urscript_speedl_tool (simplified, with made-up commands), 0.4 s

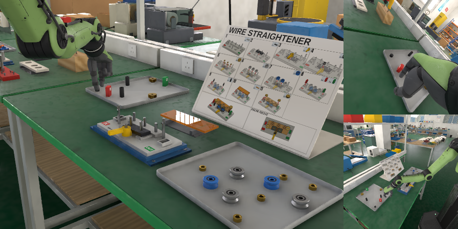R -239 353 1214, 0 100 0, 18 0 98, 18, tips 15 24 124, 15 70 126, 6 44 74, -10 40 66. Base. Camera 423, 0 35 94, 100 -1 0

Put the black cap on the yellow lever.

speedl(in_tool([0.000, 0.000, 0.000, 0.00, 0.00, 0.00]), a=5)
rq_move(209)
set_thumb([0.000, 0.000, 0.000])
set_index([0.000, 0.000, 0.000])
set_middle([0.000, 0.000, 0.000])
set_ring([0.000, 0.000, 0.000])
set_base([0.235, 0.005, 0.105])
